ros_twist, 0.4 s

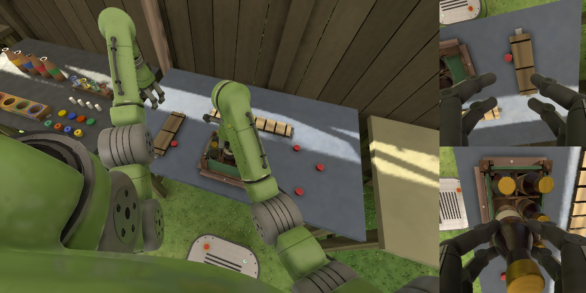R 467 104 234, 15 -1 -99, 99 0 15, 31, tips 19 -23 146, 18 24 146, -18 23 146, -18 -23 146. L 494 424 311, 0 -1 -100, 22 98 -1, 42, tips 19 29 147, 18 -29 147, -18 -29 147, -18 29 146. Base. Camera 99 25 814, 49 16 -85, 32 -95 0

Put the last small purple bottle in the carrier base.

right_twist: {linear: {x: 0.001, y: -0.001, z: -0.099}, angular: {x: 0.02, y: 0.01, z: 0.00}}
right_gripper: {position: 0.016}
right_thumb: {thumb_x: 0.000, thumb_y: 0.000, thumb_z: 0.000}
right_index: {index_x: 0.000, index_y: 0.000, index_z: 0.000}
right_middle: {middle_x: 0.000, middle_y: 0.000, middle_z: 0.000}
right_ring: {ring_x: 0.000, ring_y: 0.000, ring_z: 0.000}
left_twist: {linear: {x: 0.000, y: 0.000, z: 0.000}, angular: {x: 0.00, y: 0.00, z: 0.00}}
left_gripper: {position: 0.042}
left_thumb: {thumb_x: 0.000, thumb_y: 0.000, thumb_z: 0.000}
left_index: {index_x: 0.000, index_y: 0.000, index_z: 0.000}
left_middle: {middle_x: 0.000, middle_y: 0.000, middle_z: 0.000}
left_ring: {ring_x: 0.000, ring_y: 0.000, ring_z: 0.000}
cmd_vel: {linear: {x: 0.000, y: 0.000}, angular: {z: 0.000}}
